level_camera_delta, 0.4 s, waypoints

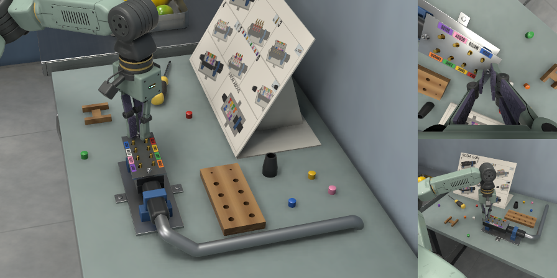R -134 817 1134, 0 100 0, -72 -1 70, 12. Camera 905, 0 60 80, 100 0 0

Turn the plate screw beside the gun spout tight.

R494500502500393500488
